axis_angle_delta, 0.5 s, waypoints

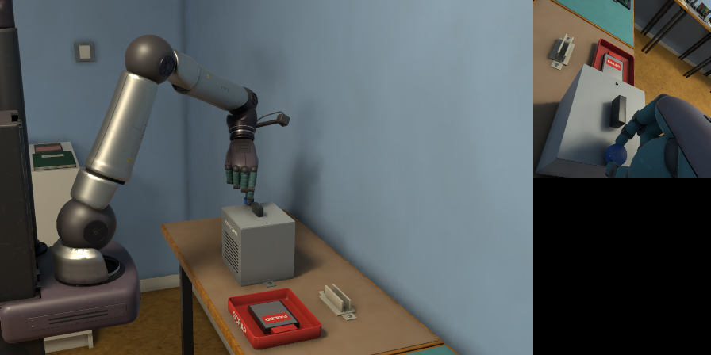R 447 116 1003, 1 0 -100, -31 -95 0, 10, tips 14 29 124, 16 64 125, 6 45 63, -11 43 56, -22 42 51. Camera -39 -1246 1493, 35 89 -29, 93 -36 1

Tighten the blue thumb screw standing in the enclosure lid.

position: 0.0 0.0 0.4; rotation: 0.00 0.00 1.00 53.1; gripper: 1.8; thumb: 0.0 -0.5 0.0; index: 0.0 0.6 0.0; middle: 0.0 -0.1 0.0; ring: 0.0 0.0 0.0; little: 0.0 0.0 0.0
